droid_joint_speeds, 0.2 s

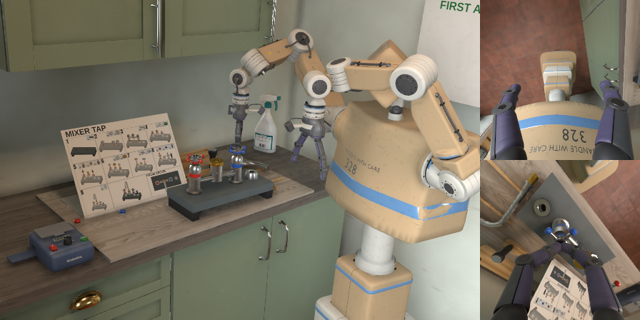R joints 0 135 0 116 -66 39 68, 272 -479 227, 0 0 -100, 54 84 0, 0, tips 0 -5 145, 0 7 146. L joints 156 -15 -114 83 -46 67 -67, 283 -32 307, 0 0 -100, 0 -100 0, 126, tips 0 75 146, 0 -74 147. Torso joints 550. Base. Camera 1146 1152 864, -45 -82 -35, -89 46 6

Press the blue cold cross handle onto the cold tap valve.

[-0.07, -0.05, 0.00, 0.01, 0.04, -0.08, 0.03, 1.00, 0.000, 0.136, -0.098, 0.000, -0.189, -0.156, 0.00, -0.01, -0.01, -0.02, 0.00, 0.01, -0.01, 0.00, 0.000, 0.000, 0.000, 0.000, 0.000, 0.000, -0.001, 0.000, 0.000, 0.00]
